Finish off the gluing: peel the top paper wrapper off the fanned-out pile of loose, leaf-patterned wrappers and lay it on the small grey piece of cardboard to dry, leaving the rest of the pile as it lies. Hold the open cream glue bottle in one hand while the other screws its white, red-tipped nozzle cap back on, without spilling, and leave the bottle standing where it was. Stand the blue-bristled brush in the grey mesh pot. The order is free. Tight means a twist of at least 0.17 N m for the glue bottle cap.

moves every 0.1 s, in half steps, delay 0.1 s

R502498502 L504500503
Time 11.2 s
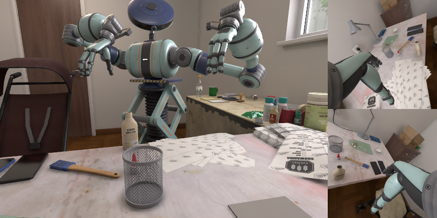C512 R438504430500600500447500415096t515488623i521606624m504606625r487607622e387457503 L544502400500600499552500586096t515512623i521394624m504394625r487393622e602510462

R502498502
Li501500500r500511501
L501498504i502500500m501500500r500542494
Lm502500500r502564467
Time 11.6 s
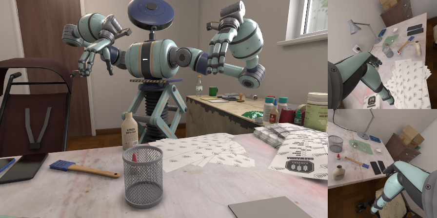C512 R438504430500600500447500415096t515488623i521606624m504606625r487607622e387457503 L544502400500600500552500586096t515512623i522395624m504394625r487408622e602510462

Li502500500r503552448
Lr503525455
Lr501504475
hold
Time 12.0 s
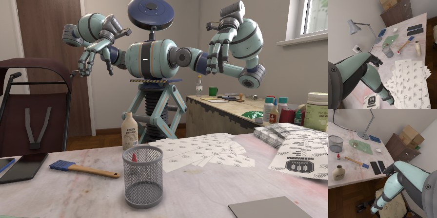C512 R438504430500600500447500415096t515488623i521606624m504606625r487607622e387457503 L544502400500600499552500586096t515512623i524395624m506394625r490460570e602510462

Li500502501r500499496
L497504504500496500500t500496501i500507501m500504500
L489514502500490500500t500493501i500510501m500507500
L477530501500482500500t500490501i500511500m500510500
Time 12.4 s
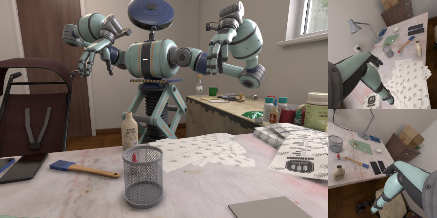C512 R438504430500600500447500415096t515488623i521606624m504606625r487607622e387457503 L543503400500600500550500587096t515510624i524400626m506396625r490459566e602510462

L467546501500472500500t500490501i500510500m500511500
L461556502502466500500t500489500i500504500m500511500
L458558504502464500500t500495500i500505500m500505500
L458558504502462500500t500496500m500505500
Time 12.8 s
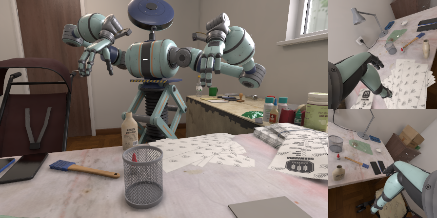C512 R438504430500600500447500415096t515488623i521606624m504606625r487607622e387457503 L535513400500600501530499595073t515497625i524410626m506409625r490459566e602510463

L458558504500462500500i500501500m500501500
L466554505500466500500t500486500i500505500m500507499r500500498e500370469
L477546503500468500500t500499500i500501500m501501500r500501500e496338469
L483540503500470502500t500495500i500503500m500503500e472310466
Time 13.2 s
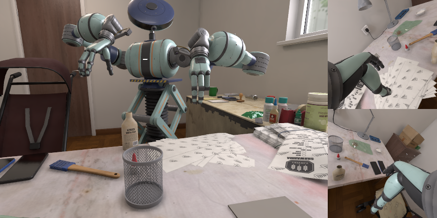C512 R438504430500600500447500415096t515488623i521606624m504606625r487607622e387457503 L526527399501600502500498600059t515489625i524415625m506414625r490460565e603489458

L471544502502470502500t500505500i500498500m500498501r500500501e431288449
L464546499500466502500m500499500
L457568501502466500500
L459580500502466500500
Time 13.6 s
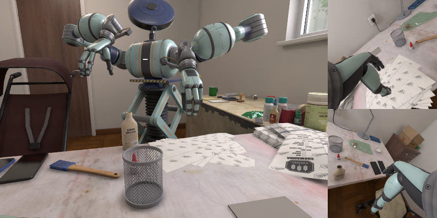C512 R438504430500600500447500415096t515488623i521606624m504606625r487607622e387457503 L517538399500600502477498597065t515493625i524413626m506413625r490460566e587458447

L469586500502470502500
L479588502500478502500
L491576504
L499560504
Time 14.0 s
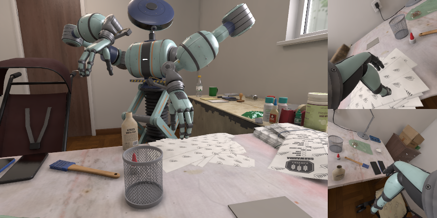C512 R438504430500600500447500415096t515488623i521606624m504606625r487607622e387457503 L512557398499600503462497592066t515493625i524413626m506413625r490460566e570459435

L504536503500498502500
L504514503
hold
hold
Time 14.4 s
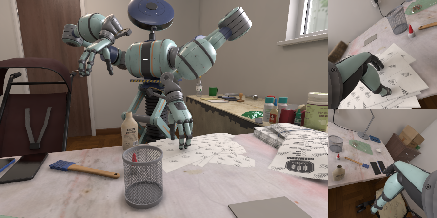C512 R438504430500600500447500415096t515488623i521606624m504606625r487607622e387457503 L511562398498600503461496592066t515493625i524413626m506413625r490460566e568461433

hold
hold
hold
L505496503
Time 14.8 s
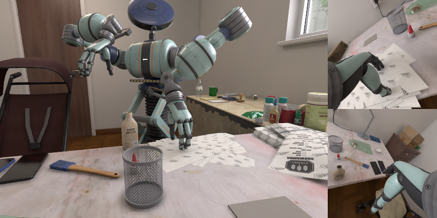C512 R438504430500600500447500415096t515488623i521606624m504606625r487607622e387457503 L512562398498600503461496592066t515493625i524413626m506413625r490460566e568461433

hold
hold
hold
hold
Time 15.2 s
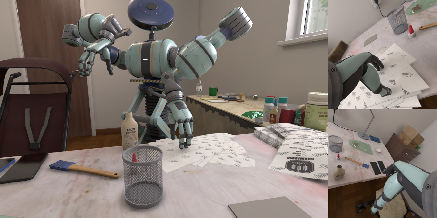C512 R438504430500600500447500415096t515488623i521606624m504606625r487607622e387457503 L512562399498600503461496592066t515493625i524413626m506413625r490460566e569461433

L504502503
L504506503
L504510503
L502510502
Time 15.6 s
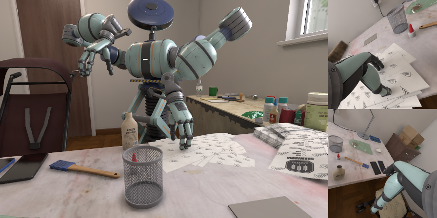C512 R438504430500600500447500415096t515488623i521606624m504606625r487607622e387457503 L512563399498600503461496592066t515493625i524413626m506413625r490460566e568462433

L502510502e466498487
L502496502e481500492
Li500499500
hold
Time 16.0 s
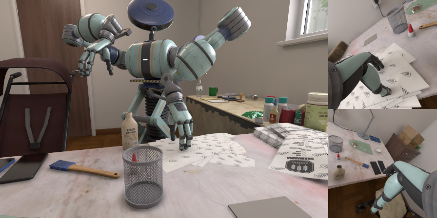C512 R438504430500600500447500415096t515488623i521606624m504606625r487607622e387457503 L512563399498600503461497592066t515493625i524413625m506413625r490460566e568462433

hold
hold
hold
hold
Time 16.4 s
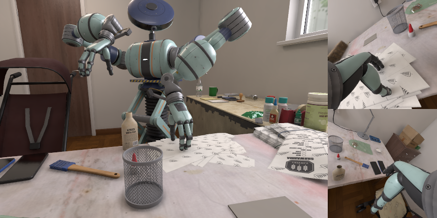C512 R438504430500600500447500415096t515488623i521606624m504606625r487607622e387457503 L512563399498600503461497592066t515494625i524413625m506413625r490460566e568462433

L504502503m500500501
L504502503
L504502503m500499501
hold
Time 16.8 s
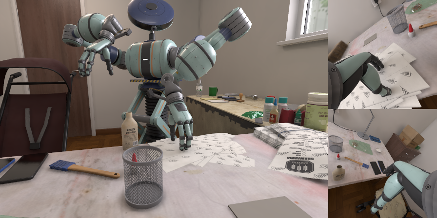C512 R438504430500600500447500415096t515488623i521606624m504606625r487607622e387457503 L512563399498600503461497592066t515494625i524413625m506413625r490460566e568462433

L504504503t500499500i500503500m500503500
Lt500497500i500505500m500505500
Lm500505500
Lt500497500i500505500m500505500
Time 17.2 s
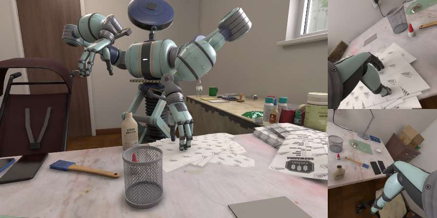C512 R438504430500600500447500415096t515488623i521606624m504606625r487607622e387457503 L512563398498600502461497592061t515492625i524416625m506416625r490460566e568462433

Lt500497500i500505500m500505500
L502504502t500497500i500505500m500505500
Lt500497500i500505500m500505501
Lt500497500i500505500m500505501
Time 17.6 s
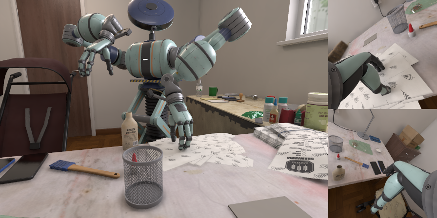C512 R438504430500600500447500415096t515488623i521606624m504606625r487607622e387457503 L512563398499600502461497592053t515489625i524421625m506421625r490460566e568462433

L503504505t500496500i500505500m500505500
Lt500496500i500505500m500505500
Lt500496500i500505500m500505500
Lt500495500i500505500
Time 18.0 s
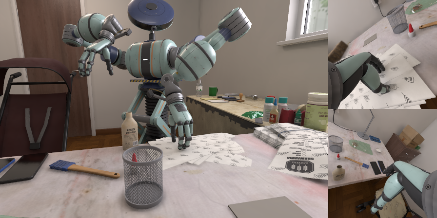C512 R438504430500600500447500415096t515488623i521606624m504606625r487607622e387457503 L512563398498600502461497592045t515485625i524426625m506425625r490460566e568462433

L503502505t500495500i500505500m500505500
Lt500494500i500506500m500505500
L503504505t500494500i500506500m500505500
Lt500494499i500506499m500505500
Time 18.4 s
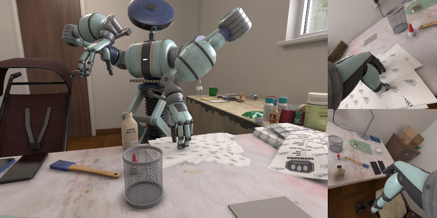C512 R438504430500600500447500415096t515488623i521606624m504606625r487607622e387457503 L512563398498600502461497592036t515481625i524431626m506430625r490460566e568462433

Lt500493499i500507499m500505500
Lt500497499i500502499m500505500
Lt500495499i499500500m500502499
Lt500489498i499502499m500505498r500500498
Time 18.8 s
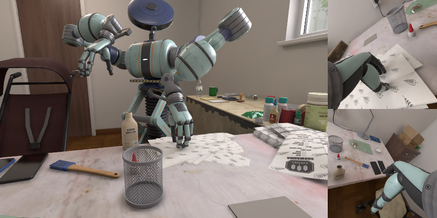C512 R438504430500600500447500415096t515488623i521606624m504606625r487607622e387457503 L512563398498600502461497592033t515481625i524435625m506431626r490460566e568462433

Lt501484497i499506499m500507498r500500497
Lt501483497m500508498
Li500504499r500500497
Lt500487497i500503499m499508498r500500497
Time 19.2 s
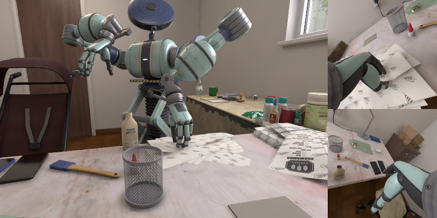C512 R438504430500600500447500415096t515488623i521606624m504606625r487607622e387457503 L512563399498600503461497592022t516473624i523440624m507432625r490460563e568462433

Lt500488497
Li500502500m499508498r500500497
Lm500508498
L504502503i500501500r500499497
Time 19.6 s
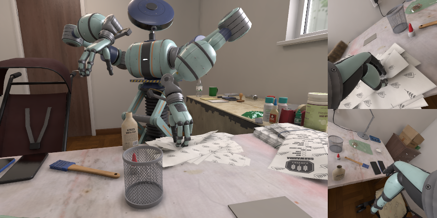C512 R438504430500600500447500415096t515488623i521606624m504606625r487607622e387457503 L512563399498600503461497592012t517465622i523443624m506435624r490459559e568462433

Lt500494499i500502500m500507499r500499497
Lm500504499
L504496503t499496500i500502500r500499498
L504488503t499496499i500503500m500504499
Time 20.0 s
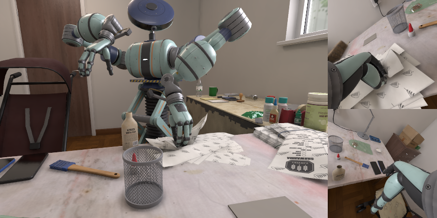C512 R438504430500600500447500415096t515488623i521606624m504606625r487607622e387457503 L512563399498600503461497592003t517460621i523445624m506441623r490458556e568462433

L502478502m500504499r499499499
L502468502t500497499i500504499m500503500
L502454502t500497499m500503500
L502440500t500496499i499503499r500499500
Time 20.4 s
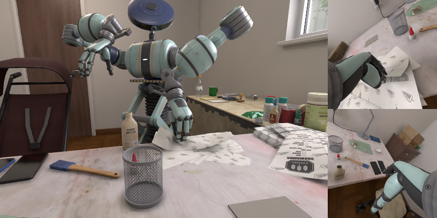C512 R438504430500600500447500415096t515488623i521606624m504606625r487607622e387457503 L512557399498600503461497592000t516458621i523446624m506445623r489457556e571459435

L502436500i499504499m500502500
L504444503
L504462503t501496499m500502500
L502482502t501495499i499505499
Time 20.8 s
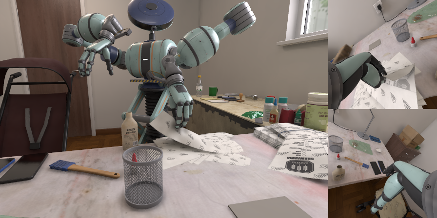C512 R438504430500600500447500415096t515488623i521606624m504606625r487607622e387457503 L512546399498600503461496592000t516458621i523447624m506447623r490457556e574455438

hold
hold
Lt501494498i499506498m500502499
R501498504
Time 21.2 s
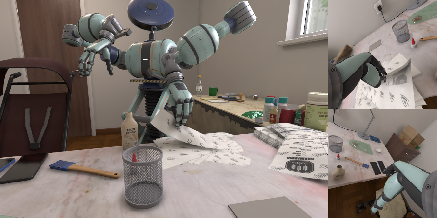C512 R438504430500600500447500415096t515488623i521606624m504606625r487607622e387457503 L512545399498600503461496592000t516458622i523447625m506448623r490457556e575455439

Lt501493498
hold
hold
Lm500502500
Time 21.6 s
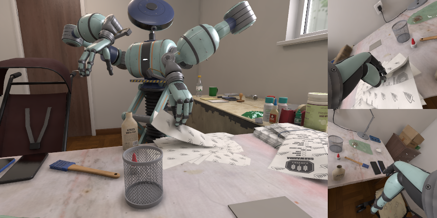C512 R438504430500600500447500415096t515488623i521606624m504606625r487607622e386457504 L512545399498600503461497592000t516458622i523447625m506449622r490457556e575455439

hold
Li499507498
Lt501493498
hold
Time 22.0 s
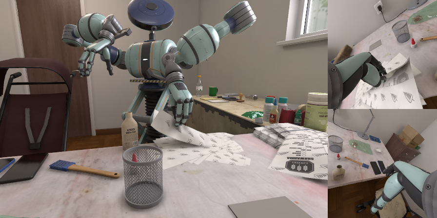C512 R438504430500600500447500415096t515488623i521606624m504606625r487607622e386457504 L512545399498600503461497592000t516458622i524448625m506450623r490457556e575455439

Lt501492497m499502499
Lt501491497i498507497m499503499
hold
hold
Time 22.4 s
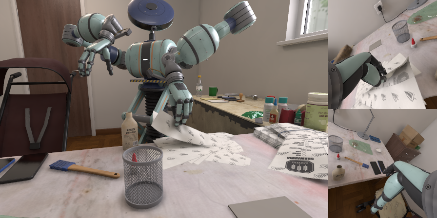C512 R438504430500600500447500415096t515488623i521606624m504606625r487607622e386457504 L512545399498600503461497592000t516458622i524447625m505451623r490457556e575455439

hold
Li498508497
hold
hold
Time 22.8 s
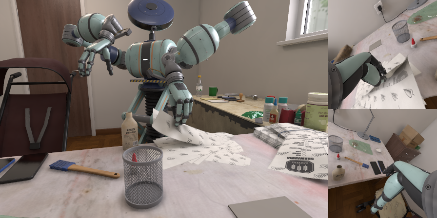C512 R438504430500600500447500415096t515488623i521606624m504606625r487607622e386457504 L512545399498600503461497592000t516458623i524447625m505451623r490457556e575455439

hold
hold
hold
hold
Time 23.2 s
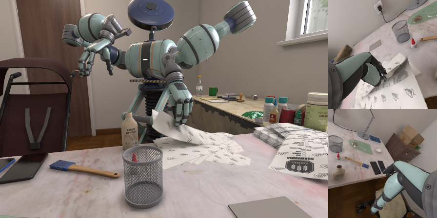C512 R438504430500600500447500415096t515488623i521606624m504606625r487607622e386457504 L512545399498600503461497592000t516458623i523447625m505451623r490457556e575455439

L517482497
L535464491498502500500
L559458480492504498500
L577460473485508495500
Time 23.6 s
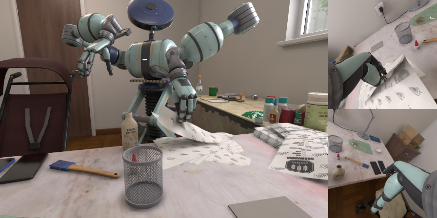C512 R438504430500600500447500415096t515488623i521606624m504606625r487607622e386457504 L518540396499600501463499593000t516458623i523447625m505451623r490457556e583456444

L584470470481510492500
L585478473479510492500
L576484477481508492500e552556537
L552488484487506493500e523522519
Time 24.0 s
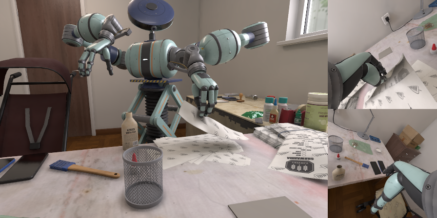C512 R438504430500600500447500415096t515488623i521606624m504606625r487607622e386457504 L534535389503599487470513594000t516458623i523447625m505451623r490457556e601473455

L547520502495510483500e518608510
L530492494490508498500e519694526
R502500500 L535484491489504506500e511676535
L548494496491502504500
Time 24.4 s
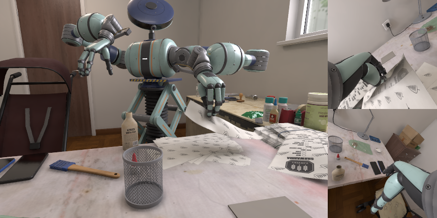C512 R438505430500600500447500415096t515488623i521606624m504606625r487607622e386457503 L540535385505598481474519595000t516458623i523447625m505451623r490456556e604504462

L530488494490506498500
L531492478489506496500
L544494448482508496500
L540500435482508496500
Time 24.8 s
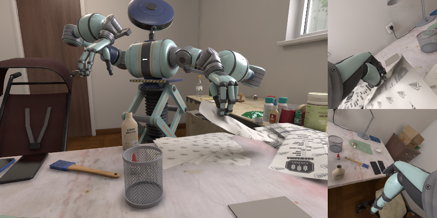C512 R438504430500600500447500415096t515488623i521606624m504606625r487607622e386457503 L546533380506596474478527594000t516458623i523447625m505451623r490456556e605510467

L518504444488504498500
L499504455
L496504458496500499500e486444450
L502506460496498499500e479472455
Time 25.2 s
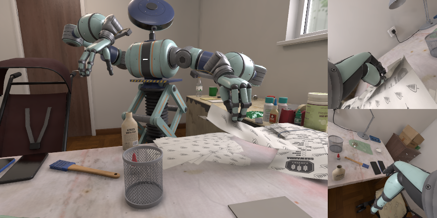C512 R438505430500600500447500415096t515488623i521606624m504606625r487607622e386457504 L548534366507594467481534592000t516458623i523447625m505451623r490456556e604507463

L503508464496496499500e470498457
L495506466e463522460
L487502465e449558461
L483506464e434584462
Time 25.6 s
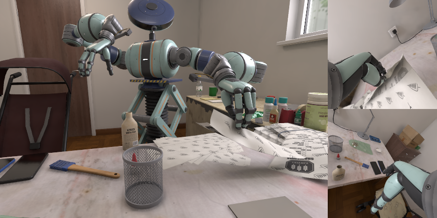C512 R438505430500600500447500415096t515488623i521606624m504606625r487607622e386457504 L547535356509593465479536591000t516458623i523447625m505451623r490456556e599507456

L478514447498498502500
L473516423498496500500
L468518410498496500500
L466516407496496499500
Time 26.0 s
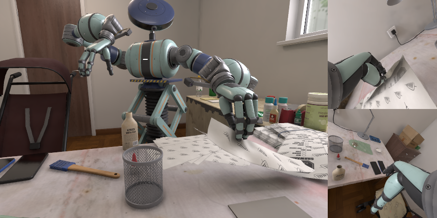C512 R438505430500600500447500415096t515488623i521606624m504606625r487607622e386457504 L541539341509593466477536591000t516458623i523447625m505451623r490456556e582521447

L468516416496496501500
L473514425496496501500
L481510445496496499500
L488506467
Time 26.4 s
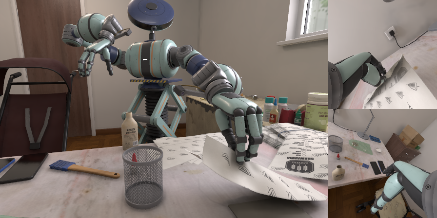C512 R438505430500600500447500415096t515488623i521606624m504606625r487607622e386457504 L535542324511593464474537589000t516458623i523447625m505451623r490456556e564523437

L497502485
L500500498
hold
L503500505
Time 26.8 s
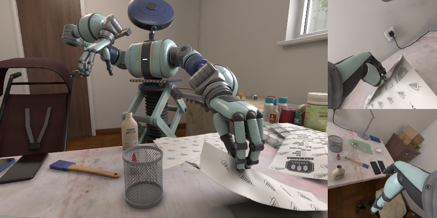C512 R438504430500600500447500415096t515488623i521606624m504606625r487607622e386457504 L534542321511593464474538589000t516458623i523447625m505451623r490456556e562523436

hold
hold
hold
L503500505
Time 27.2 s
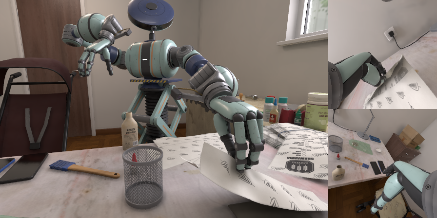C512 R438505430500600500447500415096t515488623i521606624m504606625r487607622e386457504 L535542321511593464474538589000t516458623i523447625m505451623r490456556e562523436

hold
L501498504
hold
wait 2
L506514501
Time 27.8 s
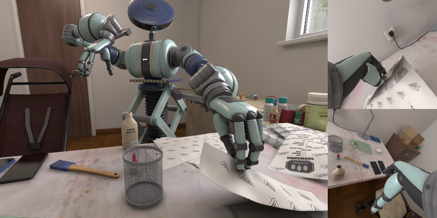C512 R438505430500600500447500415096t515488623i521606624m504606625r487607622e386457504 L535543321511593464474538589000t516458623i523447625m505451623r490456556e562523436

L509530498
L511540496
L511544494
L511546494
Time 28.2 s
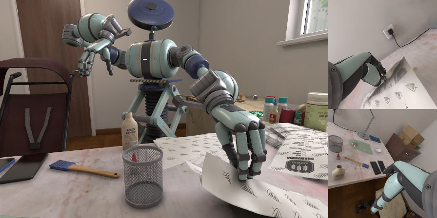C512 R438505430500600500447500415096t515488623i521606624m504606625r487607622e386457504 L536549320511593464474538589000t516458623i523447625m505451623r490456556e560525437

L509542496
L509536496
L509528498
L506514501t500499499i500501499m501495501r500501502
